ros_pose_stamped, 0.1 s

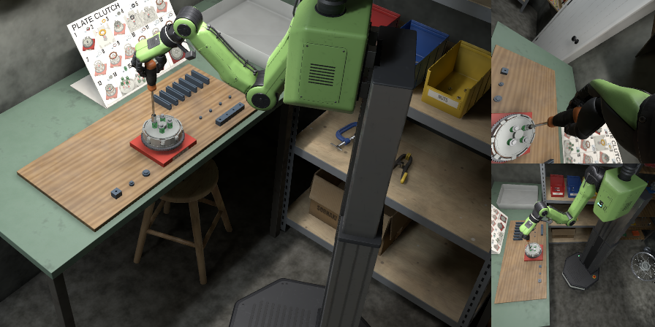R 545 -191 1161, 15 -34 -93, 92 40 1, 21, tips 14 26 124, 25 64 126, 6 62 125, -10 41 58. Base. Camera -8 1325 2317, 12 -72 -69, -98 -20 4
pose: {position: {x: 0.5447, y: -0.1908, z: 1.1613}, orientation: {x: 0.540, y: 0.820, z: -0.102, w: 0.160}}
gripper: {position: 0.0214}
thumb: {thumb_x: 0.0144, thumb_y: 0.0264, thumb_z: 0.1245}
index: {index_x: 0.0248, index_y: 0.0635, index_z: 0.1261}
middle: {middle_x: 0.0058, middle_y: 0.0622, middle_z: 0.1246}
ring: {ring_x: -0.0098, ring_y: 0.0407, ring_z: 0.0580}
base: {forward: 0.0000, left: 0.0000, turn_left: 0.000}

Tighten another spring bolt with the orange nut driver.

pose: {position: {x: 0.5455, y: -0.1933, z: 1.1620}, orientation: {x: 0.571, y: 0.804, z: -0.098, w: 0.136}}
gripper: {position: 0.0070}
thumb: {thumb_x: 0.0194, thumb_y: 0.0613, thumb_z: 0.1105}
index: {index_x: 0.0204, index_y: 0.0434, index_z: 0.1181}
middle: {middle_x: 0.0051, middle_y: 0.0483, middle_z: 0.1178}
ring: {ring_x: -0.0097, ring_y: 0.0414, ring_z: 0.0572}
